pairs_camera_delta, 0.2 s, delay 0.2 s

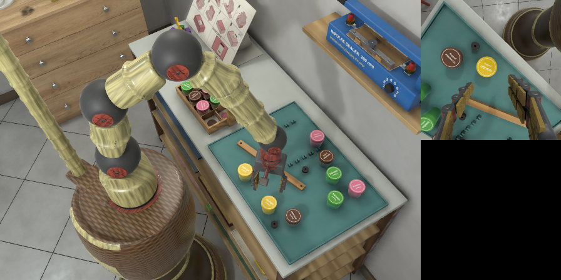R 196 152 1397, 8 56 83, -96 -19 22, 72. Base. Camera 2199, -8 -57 -82

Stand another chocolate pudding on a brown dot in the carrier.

position x=+62 y=+53 z=-39 rotation rx=-0.6 ry=+0.8 rz=+0.1 | base forward=+0 left=+0 turn_left=+0.0
